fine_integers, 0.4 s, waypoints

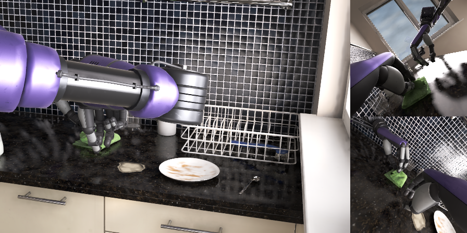R 608 283 66, 14 11 -98, 76 63 18, 23, tips 26 57 218, 41 106 219, 11 106 219, -17 71 115, -37 69 105. L 652 479 70, 33 -55 -76, -40 65 -64, 0, tips 27 -66 217, 42 -91 220, 12 -91 220, -18 -75 98, -39 -74 89. Camera -12 -1170 614, 52 81 -27, 85 -53 4
60773,28309,6612,12961,27675,2463,2266,2591,5743,21770,4132,10610,21945,1115,10648,21939,-1710,7053,11525,-3732,6856,10474,65220,47904,7005,-7511,26868,-9822,0,2685,-6647,21727,4201,-9081,21997,1167,-9108,22011,-1774,-7464,9792,-3856,-7370,8908

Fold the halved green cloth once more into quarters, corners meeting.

60799,28288,6663,12939,27750,2432,2311,2615,5728,21755,4134,10672,21937,1106,10660,21886,-1717,7064,11511,-3690,6859,10472,64971,48305,5405,-7696,27549,-8544,0,2874,-8930,20937,3805,-7765,21472,1024,-7900,21402,-1818,-7525,9741,-3768,-7363,8920
